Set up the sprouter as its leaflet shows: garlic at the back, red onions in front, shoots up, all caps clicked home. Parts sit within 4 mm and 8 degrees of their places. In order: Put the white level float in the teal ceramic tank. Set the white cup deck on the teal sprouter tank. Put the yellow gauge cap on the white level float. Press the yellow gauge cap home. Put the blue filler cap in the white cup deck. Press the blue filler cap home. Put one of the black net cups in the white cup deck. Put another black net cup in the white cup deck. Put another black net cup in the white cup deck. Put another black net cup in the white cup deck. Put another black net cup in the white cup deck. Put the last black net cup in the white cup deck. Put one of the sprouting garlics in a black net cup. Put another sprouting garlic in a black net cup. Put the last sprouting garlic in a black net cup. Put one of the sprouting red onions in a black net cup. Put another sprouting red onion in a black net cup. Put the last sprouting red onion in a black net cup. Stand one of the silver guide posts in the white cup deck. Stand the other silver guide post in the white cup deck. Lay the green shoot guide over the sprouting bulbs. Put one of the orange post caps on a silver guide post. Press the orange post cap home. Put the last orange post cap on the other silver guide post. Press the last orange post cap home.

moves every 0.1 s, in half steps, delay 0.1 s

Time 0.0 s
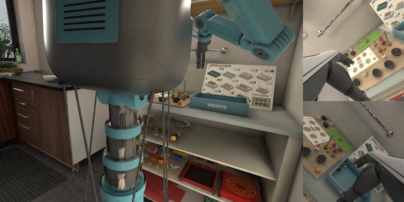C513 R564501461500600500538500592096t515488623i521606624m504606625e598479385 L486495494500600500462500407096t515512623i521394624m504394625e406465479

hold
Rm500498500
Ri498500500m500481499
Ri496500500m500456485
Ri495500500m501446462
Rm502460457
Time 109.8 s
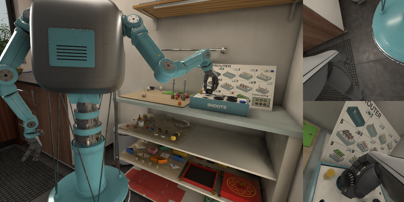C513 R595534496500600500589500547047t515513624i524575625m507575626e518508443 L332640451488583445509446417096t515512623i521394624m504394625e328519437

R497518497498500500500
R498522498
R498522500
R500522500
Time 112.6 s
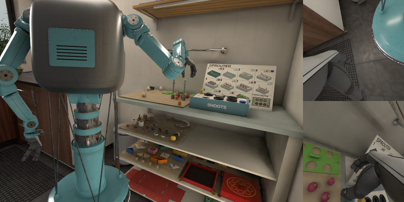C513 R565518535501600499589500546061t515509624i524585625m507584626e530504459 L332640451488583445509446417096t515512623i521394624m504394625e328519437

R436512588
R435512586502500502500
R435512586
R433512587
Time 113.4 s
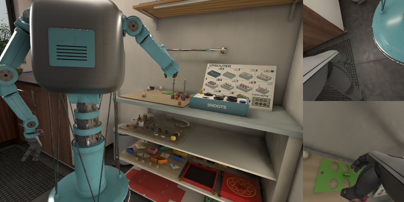C513 R538523571500600499589500546061t515509624i524585625m507584626e530503492 L332640451488583445509446417096t515512623i521394624m504394625e328519437

R434512589
R434514589
R433512587
R433512587
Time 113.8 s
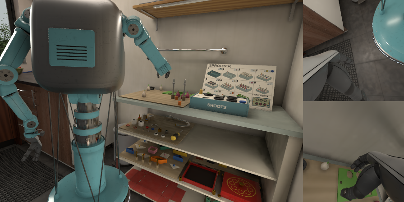C513 R524526590500600499589501546061t515509624i524585625m507584626e520504510 L332640451488583445509446417096t515512623i521394624m504394625e328519437

R435512586e438480571
R435512586e436474570
R440518581e436474561
R446532569e437476549
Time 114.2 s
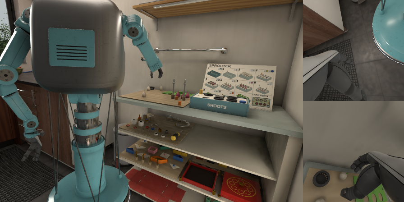C513 R510528608500600499589501546061t515509624i524585625m507584626e506500526 L332641451488583445509446417096t515512623i521394624m504394625e328519437

R463540547
R483540524
R495532507
R498518500
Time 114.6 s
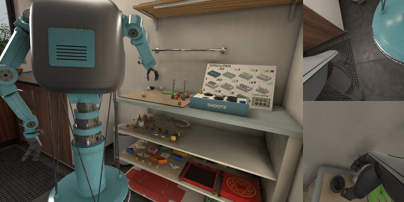C513 R504536617500600499589500546061t515509624i524585625m507584626e496496534 L332641451488583445509446417096t515512623i521394624m504394625e328519437

hold
hold
hold
hold
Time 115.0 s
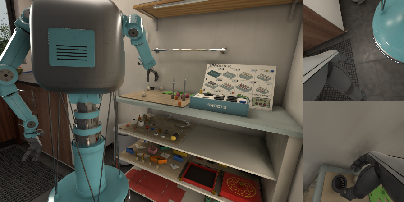C513 R503537617500600499589500546061t515509624i524585625m507584626e495497533 L332640451488583445509446417096t515512623i521394624m504394625e328519437

hold
R502500500
hold
hold
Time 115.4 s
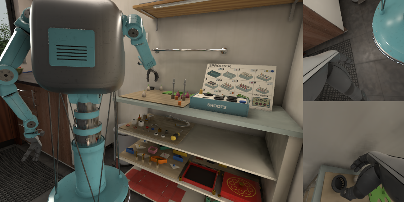C513 R504537617500600500589500546061t515509624i524585625m507584626e495497533 L332640451488583445509446417096t515512623i521394624m504394625e328519437

hold
R500518500
R500538500
R500554500
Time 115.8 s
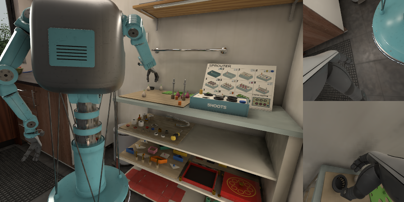C513 R504539617500600500589500546061t515509624i524585625m507584626e495497533 L332640451488583445509446417096t515512623i521394624m504394625e328519437

R500558500t500504500i500497500m499497500
R500552500t500506500i500495500m499495500
R500538500502500500500i500495500m500495500
R500520500t500505500i500495500m500495500
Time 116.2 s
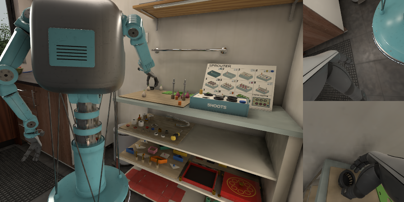C513 R504550617500600499589500546053t515513624i524581625m506581626e493499533 L332640451488583445509446417096t515512623i521394624m504394625e328519437

Rt500504500i500495500m500495500
Rt500499500i500499500m500499500
Rt500503500i499499500m500498499
Rt500508499i499498500m500497499
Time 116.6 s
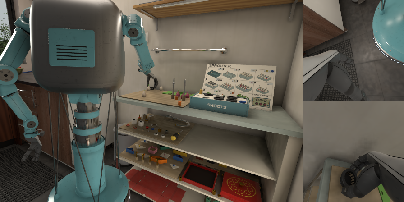C513 R504552617500600500589500546050t515513624i524578625m506578626e492500532 L332640451488583445509446417096t515512623i521394624m504394625e328519437

Rt500512499i499496500m500496499
Rm500496499
R500490500t501511499i500494499m500494499
R500468500
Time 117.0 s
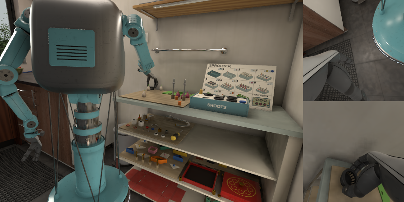C513 R504552617500600500589500546048t515516624i524578626m506578625e492500532 L332640451488583445509446417096t515512623i521394624m504394625e328519437

R502444498
R504424491500498500500
R510418481498494500500
R518420469498490500500
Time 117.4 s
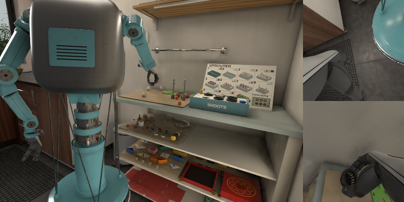C513 R504539616500600501588500547047t516515624i524577625m506578625e495499532 L332640451488583445509446417096t515512623i521394624m504394625e328519437

R528428453500486500500e561504470
R539436436500482500500e575508452
R546452420498478500500e582512437
R552468411498474500500
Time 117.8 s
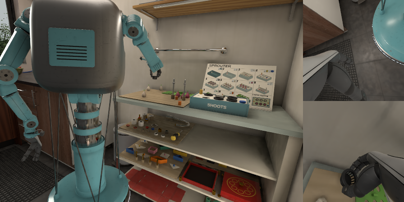C513 R511524605500600501582499557047t516515624i524577625m506578625e507500525 L332640451488583445509446417096t515512623i521394624m504394625e328519437

R555480406498472500500
R556486403498472500500
R556488403498474500500
R556488403498474500500
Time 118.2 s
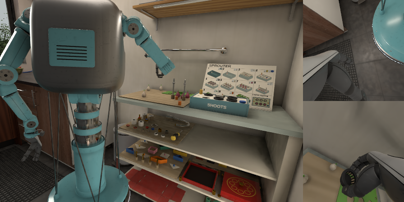C513 R522520585500600501570499572047t516515624i524577625m506578625e525502506 L332640451488583445509446417096t515512623i521394624m504394625e328519437

R556488403498472500500
R554490404498472500500
R555490406498472500500
R555488406498472500500
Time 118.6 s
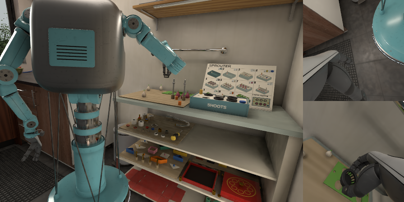C513 R533518565500600500554500584047t516515624i524577625m506578625e536499482 L332640451488583445509446417096t515512623i521394624m504394625e328519437

R557486405498474500500
R558488403500474500500
R556490403500474500500
R556490403498474500500
